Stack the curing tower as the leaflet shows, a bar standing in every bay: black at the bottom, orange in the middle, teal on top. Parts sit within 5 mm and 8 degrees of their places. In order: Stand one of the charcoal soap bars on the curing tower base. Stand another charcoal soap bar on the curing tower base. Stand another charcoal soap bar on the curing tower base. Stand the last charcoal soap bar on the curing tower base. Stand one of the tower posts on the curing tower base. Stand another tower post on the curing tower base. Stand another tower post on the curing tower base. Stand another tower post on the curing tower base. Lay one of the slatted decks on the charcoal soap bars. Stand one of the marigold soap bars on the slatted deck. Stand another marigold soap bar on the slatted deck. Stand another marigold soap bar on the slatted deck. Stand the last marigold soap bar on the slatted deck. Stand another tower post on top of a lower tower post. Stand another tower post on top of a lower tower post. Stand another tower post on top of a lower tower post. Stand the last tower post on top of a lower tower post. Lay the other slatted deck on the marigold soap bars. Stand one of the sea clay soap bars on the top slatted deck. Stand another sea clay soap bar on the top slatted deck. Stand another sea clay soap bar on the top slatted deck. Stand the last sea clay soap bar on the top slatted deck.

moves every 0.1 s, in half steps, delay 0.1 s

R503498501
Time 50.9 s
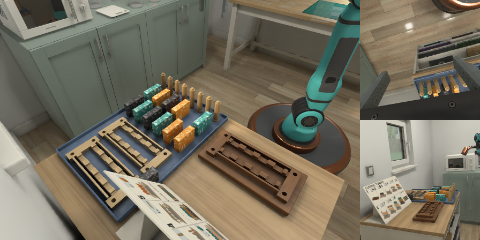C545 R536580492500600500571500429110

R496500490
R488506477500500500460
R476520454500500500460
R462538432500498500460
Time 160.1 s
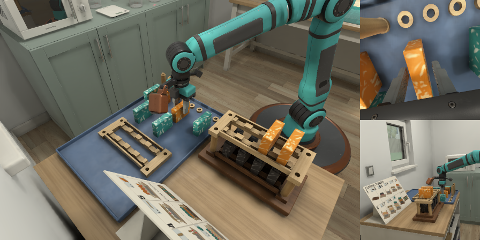C545 R502646411500600500574500433041

R503496501500500500462
hold
R503494501
R503478501
R504456500
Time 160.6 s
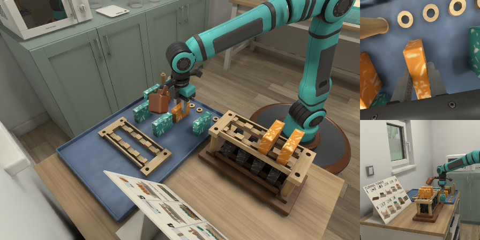C545 R502646411500600500574500433024

R509420492
R516394485
R528380470
R541380457
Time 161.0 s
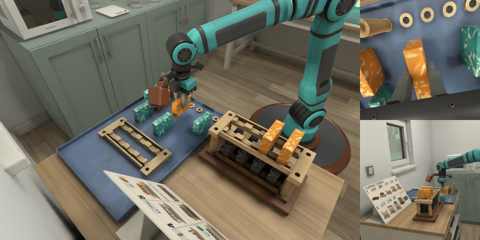C545 R503635410500600500575500433024

R556392439
R569404426
R578420417
R584432411
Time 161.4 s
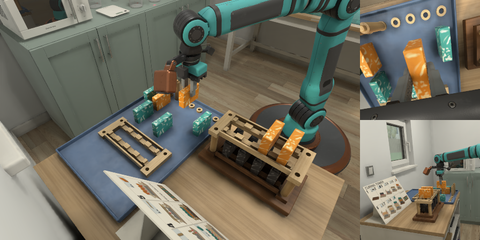C545 R511617401500600500575500433024

R588444407
R589456401
R592466399498498501500
R592474399
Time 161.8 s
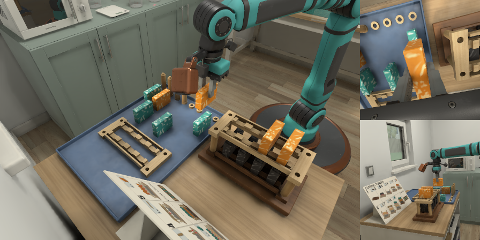C545 R525607385500600501574500433024

R594480398
R594486398
R592494399
R587502405
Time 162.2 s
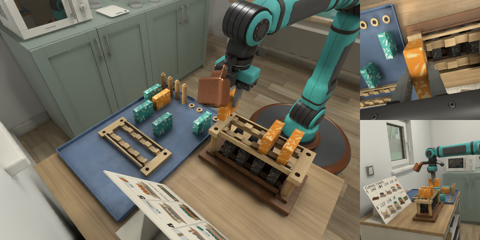C545 R541603368499600500575501434024

R572508423499500498500
R553512445
R530510469
hold
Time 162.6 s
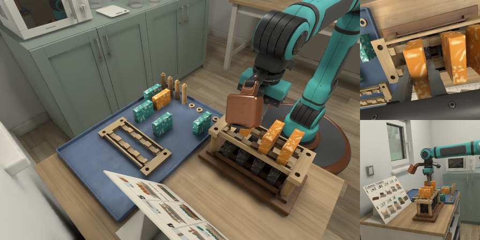C545 R553604353500600500575501434024

hold
hold
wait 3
R499498503
hold
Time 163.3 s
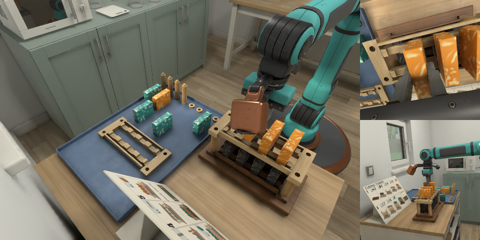C545 R555605352500600500575500434024

hold
hold
hold
R503506501
R503514501
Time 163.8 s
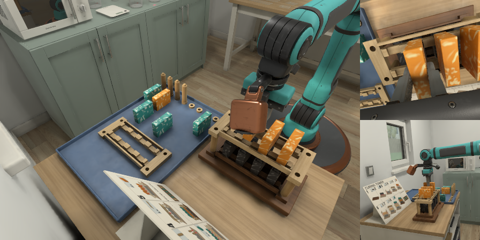C545 R555605352500600500575500434024

R500522500
R500522500
R501518502
R501514502500500500514
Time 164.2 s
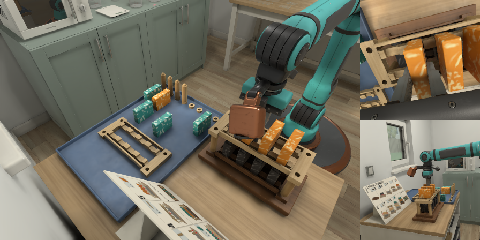C545 R555609352500600500575500434024

hold
hold
hold
R503494501
R503478501
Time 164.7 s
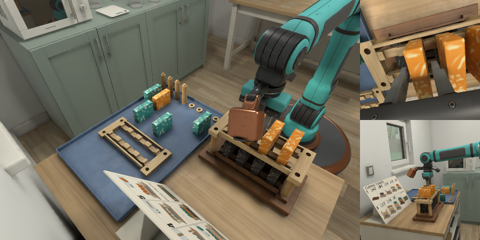C545 R554611352500600500575500434038

R501458502
R495440510
R485434521500500500503
R462448545
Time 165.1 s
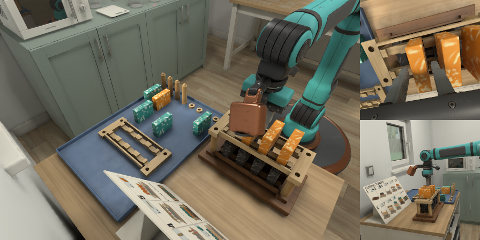C545 R554606352500600500575500434038

R437472568
R417498590
R408514598
R408522601
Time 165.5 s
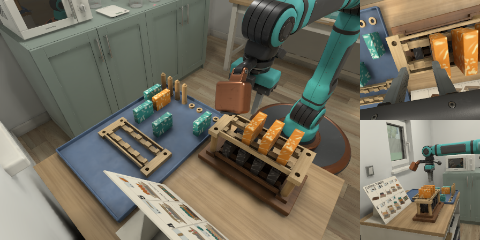C545 R545600362500600500575500434041

R408528601
R409532603
R409536603
R409538600
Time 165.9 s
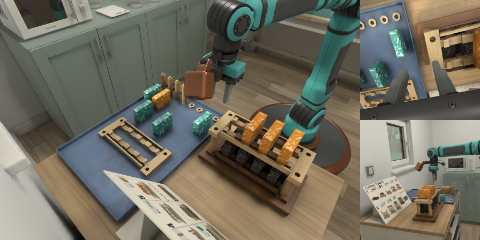C545 R529604379501600499575499434041

R408540598
R411542599
R411544599501502502500
R413546598
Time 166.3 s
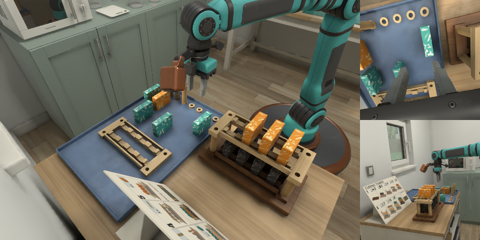C545 R513611396501600499575499434041

R412548596
R413552595
R413554595
R419556592
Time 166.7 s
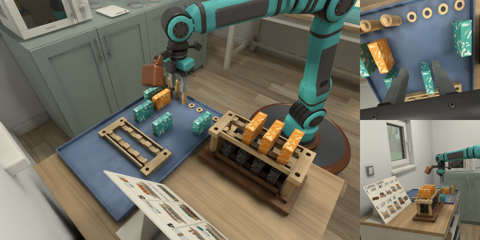C545 R498620412500600499574499433041

R423556584
R440552566
R459546547
R482528523
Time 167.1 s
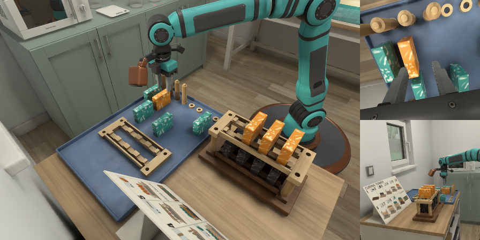C545 R484630427500600499574499433041

hold
R501500502
hold
hold
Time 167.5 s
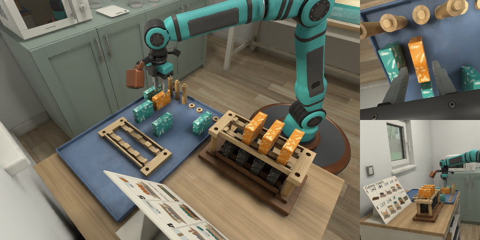C545 R481634430500600500574500433041

R502512499
R502526499
R502546499
R503554501
R503548501
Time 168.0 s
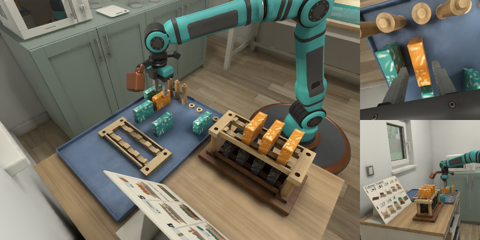C545 R481638430500600500574500433041

R503536501
hold
R503506501
hold
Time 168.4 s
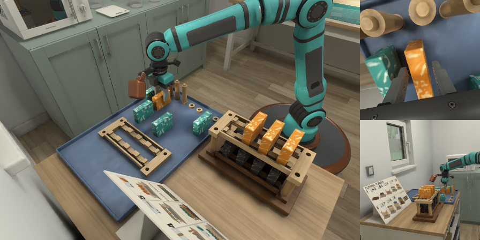C545 R481645430500600500574500433041

R503498501500500500460
R502496499500500500460
R502496499500500500468
hold
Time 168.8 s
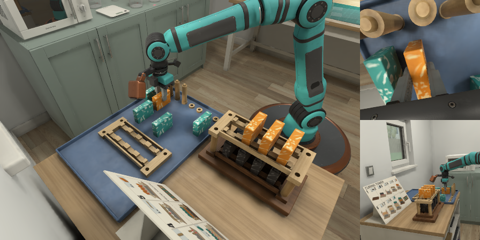C545 R481646430500600500574500433025

R503494501
R503480501
R505458497
R518430484
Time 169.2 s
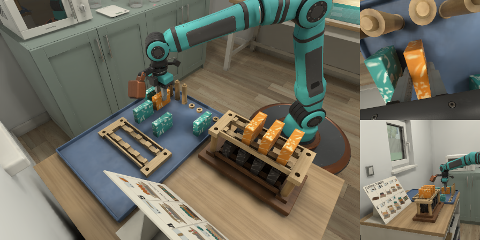C545 R481645430500600500574500433024

R533410467
R551404446
R566410432
R575422420500498500500
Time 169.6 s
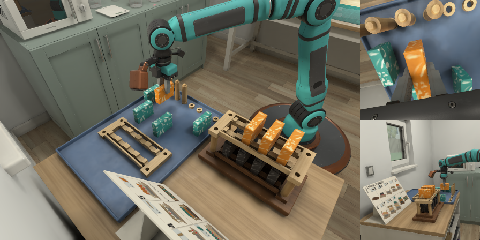C545 R486631424500600500574500433024

R581428415
R584436411
R585442410
R587448409
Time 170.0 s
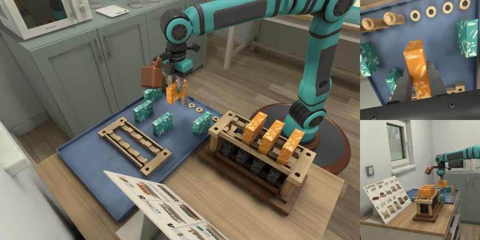C545 R500619409500600500575501434024

R589452408
R589454406
R589456406
R589458406
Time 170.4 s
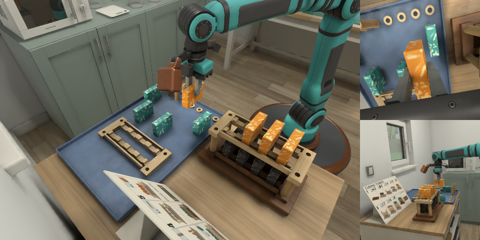C545 R515612393500600500575501434024

R589462406
R590466403
R592472402
R591478404
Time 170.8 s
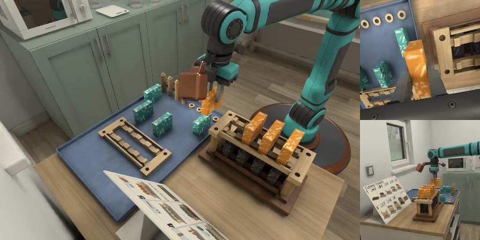C545 R530606377500600500575501434024

R585486410
R567498429
R547506451
R526508474
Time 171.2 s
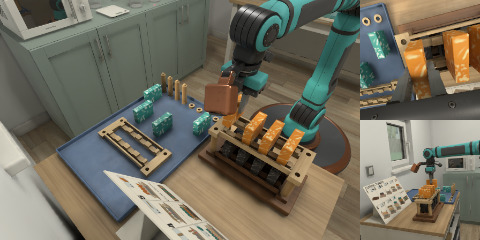C545 R543604363500600501575501434024

R512504490
hold
hold
hold
R501506502
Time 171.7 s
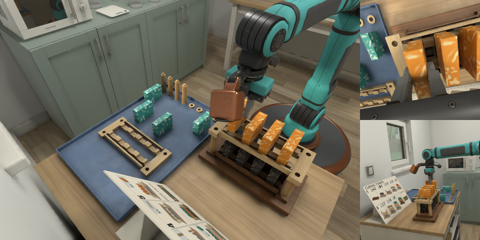C545 R545605360500600500575500434024

R500516500500498500500
R500522500
R500522500
R503518501
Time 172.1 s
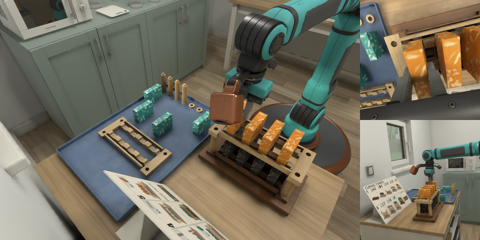C545 R545608360500600500576500434024

R503512501500500500514
R503506501
hold
hold
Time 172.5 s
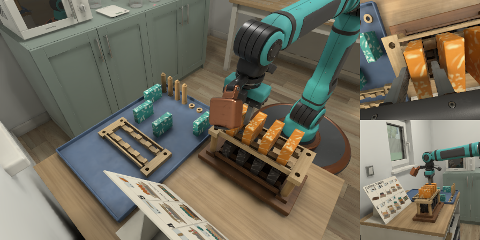C545 R545611360500600500576500435038

R501496502
R501482502
R501464502
R500444507498502501500
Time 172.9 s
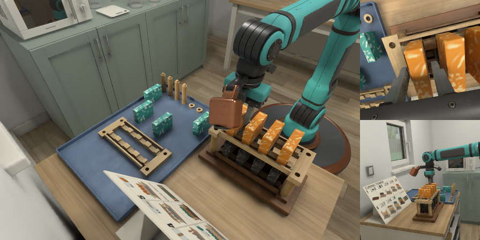C545 R545610360500600500576500435038

R495436518498506501497
R480448543500516500500
R466466569500524500500
R453486594500532500500
